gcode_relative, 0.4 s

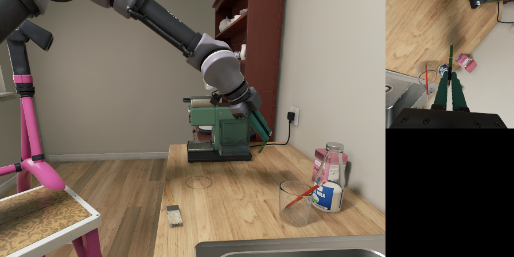R 501 603 1122, 30 54 -79, 0 82 57, 8. Camera 783 -4 1316, -65 71 -27, 74 68 -1

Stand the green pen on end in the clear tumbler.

G91 G1 X86.8 Y-12.4 Z19.7 A-18.5 B-14.2 C9.6 S0.5
